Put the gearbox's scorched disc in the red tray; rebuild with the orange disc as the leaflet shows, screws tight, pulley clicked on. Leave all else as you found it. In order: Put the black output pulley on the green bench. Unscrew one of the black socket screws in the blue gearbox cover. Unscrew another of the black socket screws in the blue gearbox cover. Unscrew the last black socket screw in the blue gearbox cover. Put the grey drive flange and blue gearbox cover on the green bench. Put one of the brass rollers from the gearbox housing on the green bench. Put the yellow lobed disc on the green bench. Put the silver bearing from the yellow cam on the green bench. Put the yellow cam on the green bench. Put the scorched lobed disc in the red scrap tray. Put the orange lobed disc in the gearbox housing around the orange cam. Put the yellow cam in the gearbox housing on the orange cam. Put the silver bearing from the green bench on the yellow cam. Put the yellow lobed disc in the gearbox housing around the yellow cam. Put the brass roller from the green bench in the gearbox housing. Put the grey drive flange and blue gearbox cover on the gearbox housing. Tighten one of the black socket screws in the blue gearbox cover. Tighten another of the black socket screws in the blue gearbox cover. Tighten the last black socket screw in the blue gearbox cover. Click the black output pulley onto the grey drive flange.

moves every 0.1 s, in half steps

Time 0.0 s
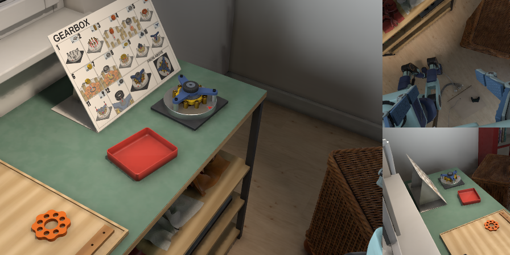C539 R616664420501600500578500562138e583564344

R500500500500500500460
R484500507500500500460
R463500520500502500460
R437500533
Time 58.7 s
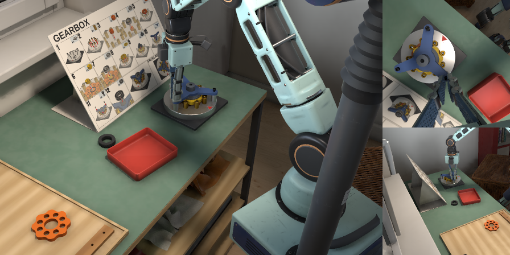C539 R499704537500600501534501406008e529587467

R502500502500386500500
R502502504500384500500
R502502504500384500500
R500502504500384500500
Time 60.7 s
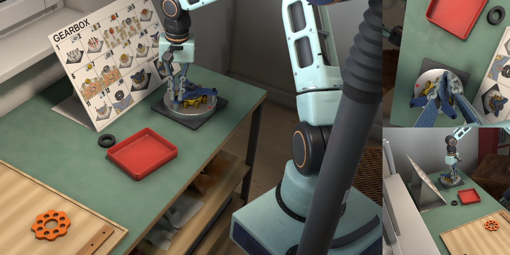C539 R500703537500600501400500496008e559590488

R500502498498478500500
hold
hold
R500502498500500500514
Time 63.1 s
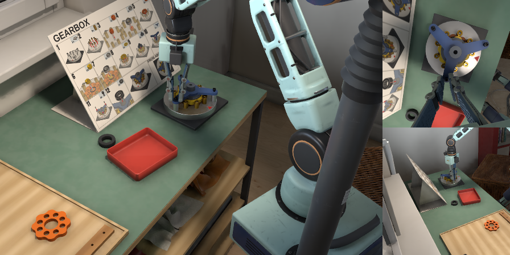C539 R500704537500600500598500480015e537586473

R500500500500614500500
R500500500498614500500
R498500500498614500500
R500500500500616498500
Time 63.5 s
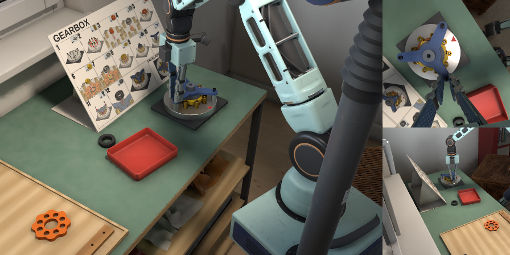C539 R500704537499600500557500418015e531587469

R500502500500614498500
R500502500500614500500
R500500500500616500500
R500500500500588500500
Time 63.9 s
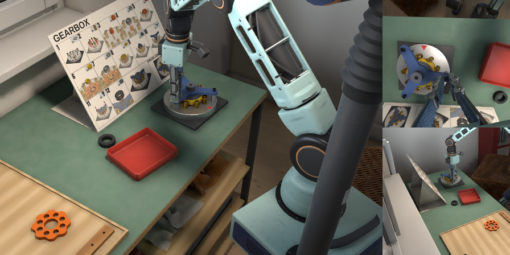C539 R500704537500600500474500403015e525589465

R500500500500542500500
R500500500500508500485
R500500500
hold
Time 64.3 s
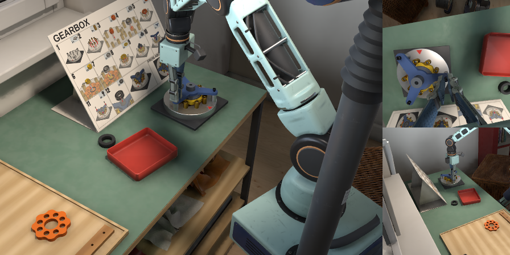C539 R500704537500600500457500410009e523589464

hold
R500500500500500500500
hold
R500500500500474500500
R500500500500428500500
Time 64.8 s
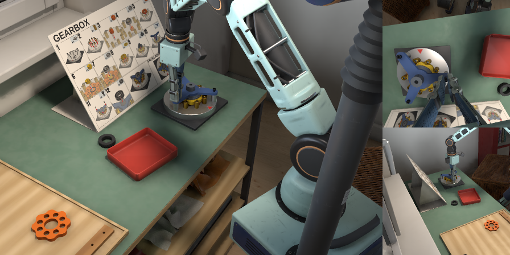C539 R500704537500600500464500407008e524589464

R500500500500396500500
R500500502500386500500
R500500502500386500500
R500500502500386502500
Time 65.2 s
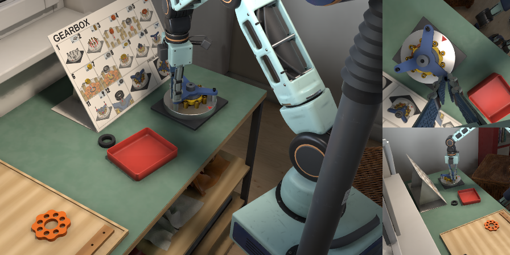C539 R500704537501600500544500410008e530587468

R500500502500386502500
R500500502500384502500
R500500502502384500500
R500500502502386500500
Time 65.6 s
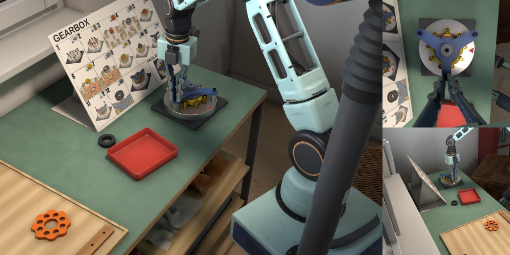C539 R500704537500600500597500477008e536586471

R500500504500388502500
R500500504500386502500
R498500504500386500500
R498500502500386500500
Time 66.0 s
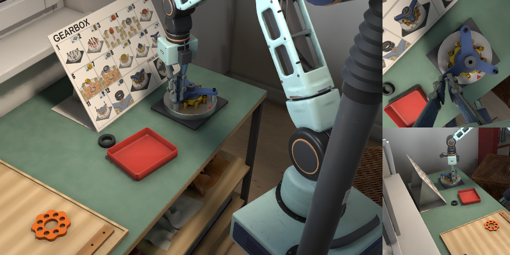C539 R500704537500600500587500550008e541586475

R498500502500386502500
R498500502500384502500
R498500502500384502500
R498500502500388502500
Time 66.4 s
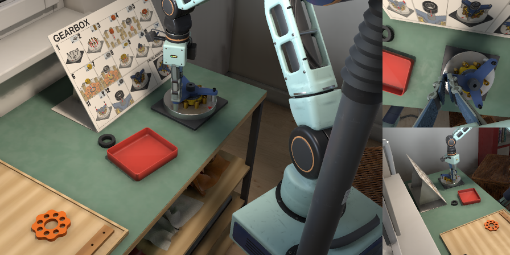C539 R500703537500600499507501600008e547587480

R498500500500386502500e533508523
R498502500500384502500
R498502500500384502500
R498502500500386500500
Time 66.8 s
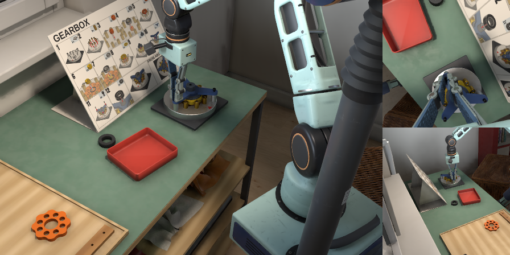C539 R500703537500600500427500569008e554588484

R498502498500386500500
R500502498500386502500
R500502498498412502500
R500502498498460500500
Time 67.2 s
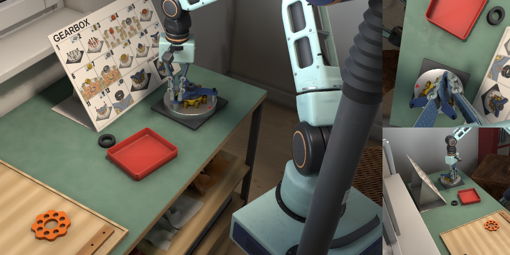C539 R500703537500600500400500497008e559591488

hold
R500502498500500500500
hold
R500502498500500500514
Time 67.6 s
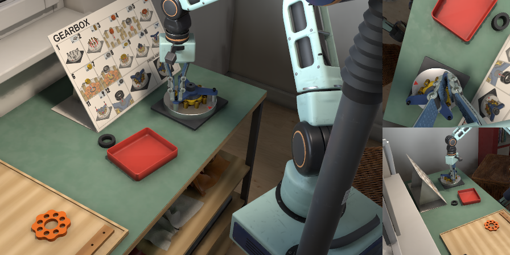C539 R500703537500600500400500492008e559591488

R500502498500500500507
hold
hold
R502502500498528500500
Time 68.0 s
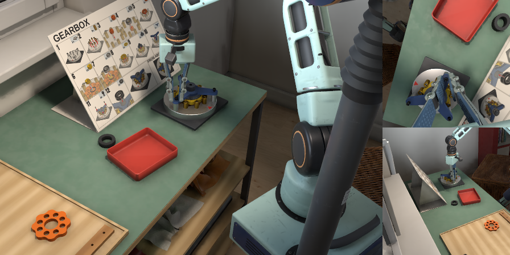C539 R500704537500600500400500495015e559591488

R500500502500574500500
R500498502500604500500
R500500500500612500500
R500500502500614500500
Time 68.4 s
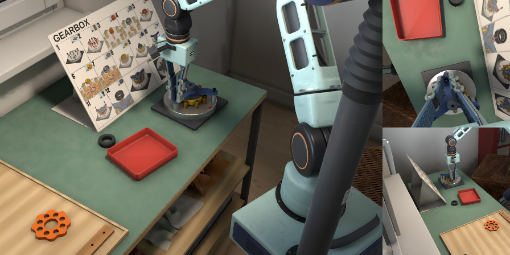C539 R500704537500600500424500565015e555589485

R498500500500614500500
R500500500500616500500
R500500500500614500500
R500500500500616500500
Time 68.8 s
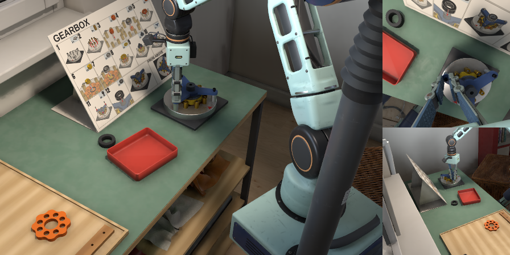C539 R500704537500600500502500600015e549587480

R500500500498614500500
R500500500498614500500
R500500500500616498500
R500500500500616498500
